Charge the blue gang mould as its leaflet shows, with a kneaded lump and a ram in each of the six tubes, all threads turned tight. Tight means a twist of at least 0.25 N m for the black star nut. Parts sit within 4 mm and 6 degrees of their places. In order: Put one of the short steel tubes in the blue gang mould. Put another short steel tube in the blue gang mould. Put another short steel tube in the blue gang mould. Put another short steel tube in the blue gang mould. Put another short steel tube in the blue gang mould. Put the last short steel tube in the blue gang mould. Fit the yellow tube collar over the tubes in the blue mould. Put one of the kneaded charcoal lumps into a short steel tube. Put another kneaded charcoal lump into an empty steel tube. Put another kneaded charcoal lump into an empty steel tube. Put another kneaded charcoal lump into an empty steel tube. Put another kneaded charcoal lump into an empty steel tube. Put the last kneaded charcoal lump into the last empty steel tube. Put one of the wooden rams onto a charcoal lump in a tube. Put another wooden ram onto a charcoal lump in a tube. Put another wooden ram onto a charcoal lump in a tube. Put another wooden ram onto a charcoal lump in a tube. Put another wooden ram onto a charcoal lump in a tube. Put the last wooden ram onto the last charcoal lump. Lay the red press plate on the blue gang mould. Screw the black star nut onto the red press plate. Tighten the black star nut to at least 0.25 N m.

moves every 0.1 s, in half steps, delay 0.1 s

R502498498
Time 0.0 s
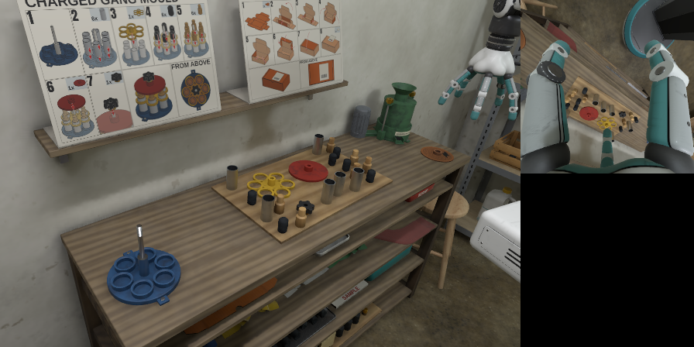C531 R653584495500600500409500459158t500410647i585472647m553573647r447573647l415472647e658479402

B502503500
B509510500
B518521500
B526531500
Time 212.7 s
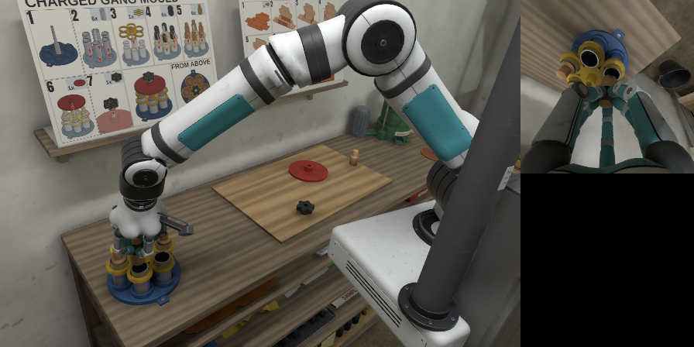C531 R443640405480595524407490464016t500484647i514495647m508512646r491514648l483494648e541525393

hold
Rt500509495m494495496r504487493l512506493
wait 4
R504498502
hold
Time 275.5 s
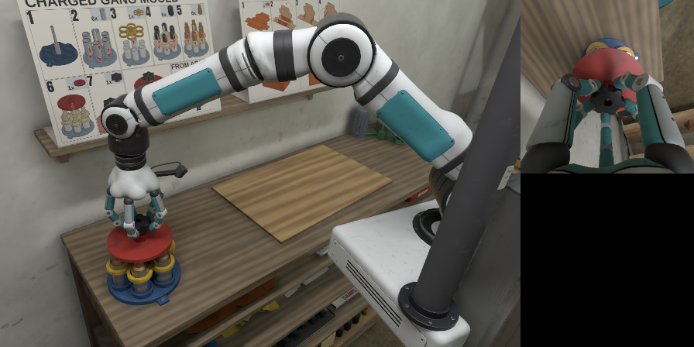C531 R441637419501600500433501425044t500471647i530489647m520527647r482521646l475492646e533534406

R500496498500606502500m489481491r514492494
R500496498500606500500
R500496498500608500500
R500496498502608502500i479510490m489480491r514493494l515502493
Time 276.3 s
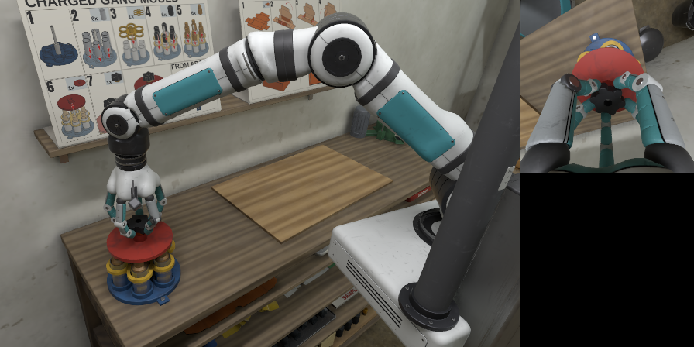C531 R441637419501600499428501569044t500471647i530489647m521527647r482521646l475492646e534534406

R500496502502608502500
R500496502500608500500
R500498502500608500500
R500498502500608500500m489480491r515495495l514500494
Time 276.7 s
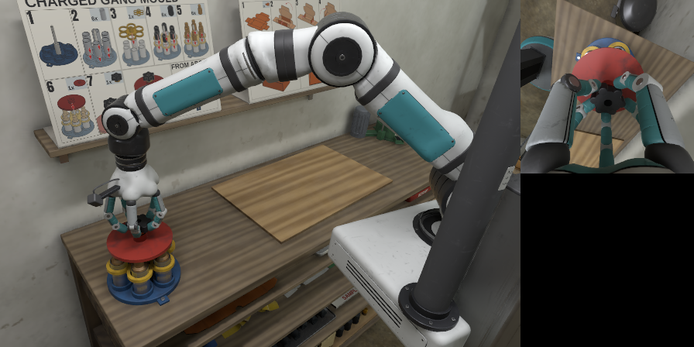C531 R441637418500600500510500600044t500471647i530489647m521527647r482521646l475492646e534534406

R500496502500608500500
R500496504500608500500
R502498504500608500500i478511489r516496494l514499494
R502498504500608500500
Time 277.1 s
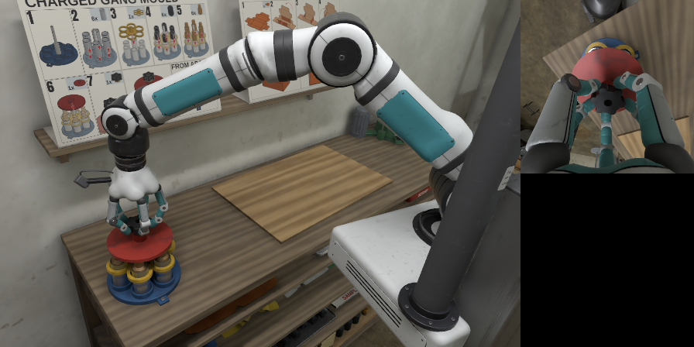C531 R440637418500600500578500562045t500471647i530489647m521527647r482522646l475492646e534534406

R502498504500608500500
R504496502500590500500
R504496502500550500500m490479490l514498494
hold
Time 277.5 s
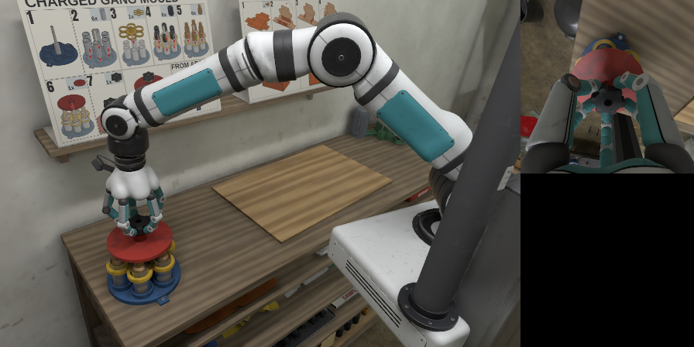C531 R440637419500600500600500505044t500471647i530489647m521527647r482522646l475492646e534534406

hold
Rt500513494i481509491m491482492r512496495l511500495
Rt500505498i492505497m496492497r505498498l505499498
R504494502t500499500i500500501m500500501r500501500l499500500
Ri501500500m500501500
Rm500501500r500501500
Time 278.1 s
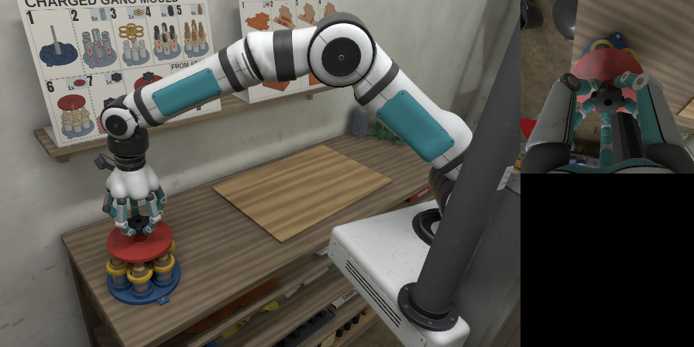C531 R440637419500600500600500504048t500469647i531488648m522528648r481522646l474492646e534534406

R504496502500496500500t500500499i500500499m501500499r500501500l500499500
R504498502500480500500t500498500i502500500m502501500r500503500l498499500
R504498502500460500500t500494499i505499499m503504499r497507499l493497499
R504498500500432500500t500490500i508499499m504507500r496511500l488496500
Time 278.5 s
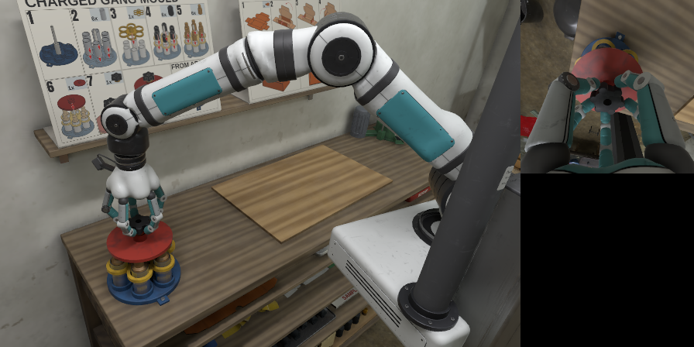C531 R441637419500600500598500519053t500467647i533487648m523530647r479524646l472491646e534534406

R502498500500408500500m504507500r495513500l489496500
R502498500500398500500m502504500r497509500l491497501
R502496500500398500500m500501500r499503500l496499500
R504496498500398500500m499499500r500499500l499500500
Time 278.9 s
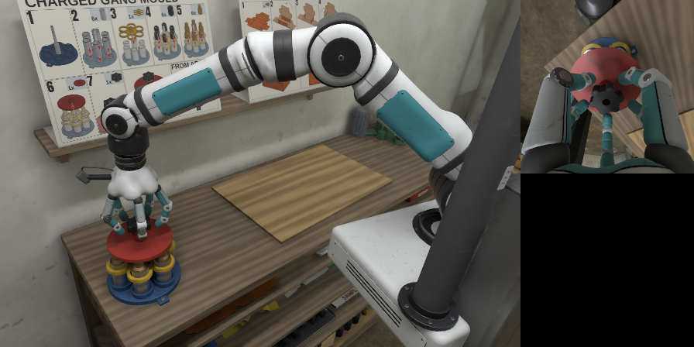C531 R440637419500600500561500579070t500459647i540487647m526535647r475536646l460487647e534534406

R504496498500396502500m498498500r501498500
R502498498498396500500i500501500
R502498500500394500500
R502498500500394500500
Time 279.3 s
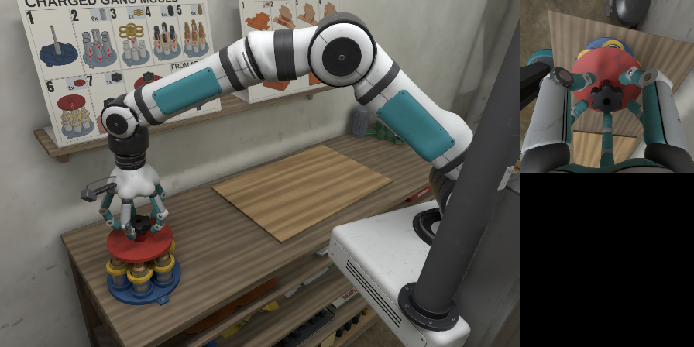C531 R440637419500600500498500600068t500458647i540487647m525534647r475534646l460487646e534534406

R504496500500392500500
R504498500500392500500
R504498500500392500500
R502498498500392500500
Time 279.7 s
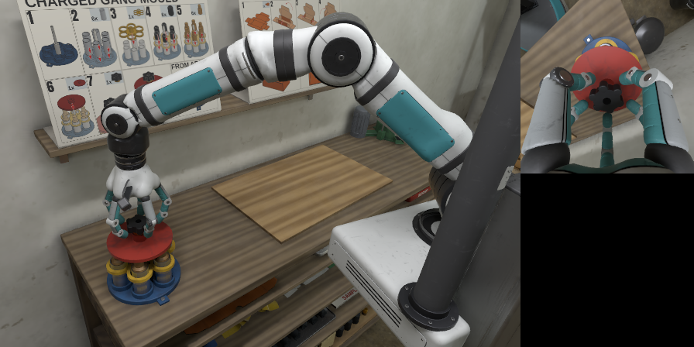C531 R441637419500600500420500560067t500458647i540487647m525534647r476534646l460487646e534534406

R502498498500392500500
R504498498500394500500
R504498500500394500500
R502496500500392500500
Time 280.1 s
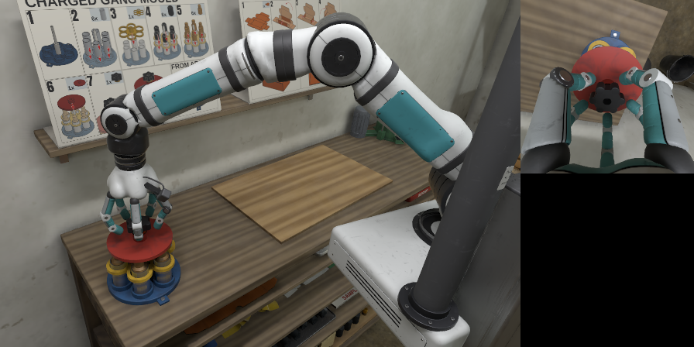C531 R441637419500600500401500484067t500458647i540487647m525534647r476534646l460487646e534534406

R502496500500394500500
R504498498500396502500
R504498498500396502500
R504498500500398500500
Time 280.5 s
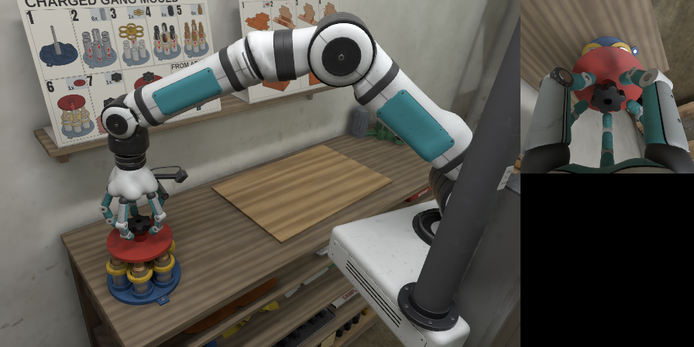C531 R440637419500600500434500425067t500458647i540487647m525534647r476534646l460487646e534534406

R502498500500398500500
R502498500500398500500
R504496498500396500500
R504496498500396500500
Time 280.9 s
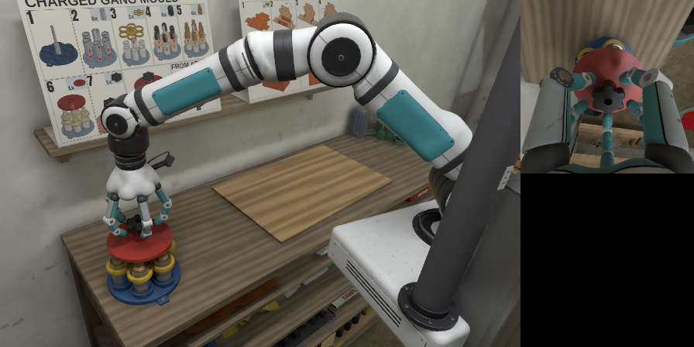C531 R440637419500600500515500401067t500458647i540487647m525534647r476534646l460487646e534534406

R504498500500408502500
R502498500500444502500
hold
hold
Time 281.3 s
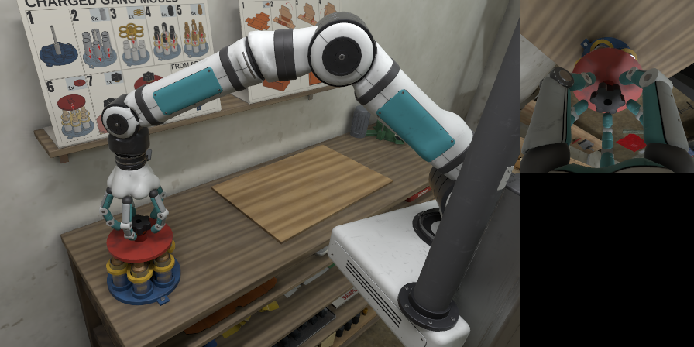C531 R440637419500600500556500417067t500458647i540487647m525534647r476534646l460487646e534534406

Rt500501500i499500500m499499500
R504500500t500504500i496501500m497496500r502497500l503501500
R504500500500502500500t500508500i493502500m495494500r504494500l507502500
R504498500500516500500t500510500i490503500m494492500r505492500l510503500
R502498498500534500500t500511500i489503500m493491500r506491500l511503500
